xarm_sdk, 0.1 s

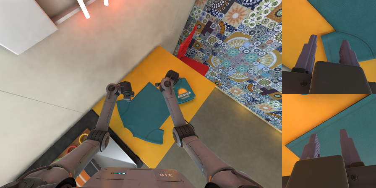R 528 -184 902, 0 0 -100, -88 -47 0, 38. L 449 103 883, 1 0 -100, -100 7 0, 42. Base. Camera 212 1 1697, 31 1 -95, 3 -100 0
right.set_servo_cartesian([527.7, -183.8, 901.6, 180.0, 0.0, -61.9])
right.set_gripper_position(344)
left.set_servo_cartesian([448.9, 103.0, 882.5, -179.7, 0.1, -93.9])
left.set_gripper_position(379)
base.move(0.0, 0.0, 0.0)

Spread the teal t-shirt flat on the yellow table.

right.set_servo_cartesian([527.9, -183.6, 901.8, 180.1, 0.0, -61.9])
left.set_servo_cartesian([449.2, 103.2, 882.5, -179.7, 0.2, -93.9])
base.move(9.3, -31.4, 6.7)
